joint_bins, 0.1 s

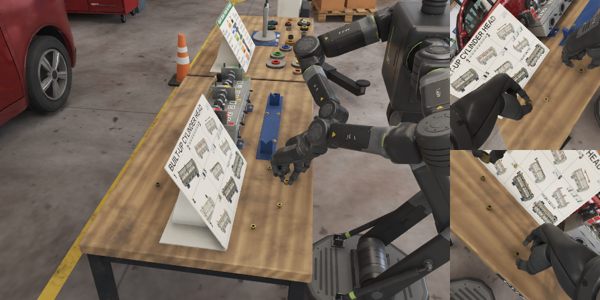R joints 68 -1 -113 102 26 -82 105, 320 119 41, 0 0 -100, 97 25 0, 21, tips 15 22 125, 15 72 125, 6 43 75, -10 41 66, -21 39 60. L joints 85 85 -113 129 47 -36 38, 347 300 132, 0 0 -100, -91 41 0, 2, tips 16 -34 124, 16 -57 126, 7 -45 63, -10 -42 56, -22 -42 51. Torso joints 375. Base. Camera 329 1268 860, 17 -82 -55, -98 -19 -1

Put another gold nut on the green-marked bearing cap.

126 128 127 127 126 130 128 38 128 128 128 128 127 128 128 128 128 128 128 128 128 128 128 128 128 128 128 128 128 128 0 128 128 128 128 128 128 128 128 128 128 128 128 128 128 128 128 128 128 128
